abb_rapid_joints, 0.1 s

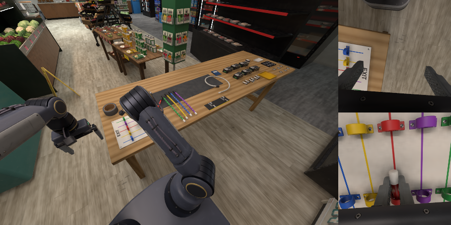R joints -29 60 -44 77 21 55 86, 569 -170 821, 0 0 -100, 100 -10 0, 13. L joints -30 23 -9 92 -16 73 27, 444 110 1013, 0 0 -100, 0 100 0, 110. Torso joints 465. Camera 37 -47 1478, 55 -40 -74, -59 -81 0
T_ROB_R: MoveAbsJ [-29.3,59.8,-44.4,76.9,21.0,55.3,85.6], vmax, fine, tool0;
T_ROB_R: g_MoveTo 13.3;
T_ROB_L: MoveAbsJ [-29.7,23.4,-8.9,92.2,-15.9,72.7,27.1], vmax, fine, tool0;
T_ROB_L: g_MoveTo 110.0;
Set_torso [464.6];

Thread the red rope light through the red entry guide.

T_ROB_R: MoveAbsJ [-31.9,61.9,-43.9,74.6,21.5,56.6,89.5], vmax, fine, tool0;
T_ROB_R: g_MoveTo 0.0;
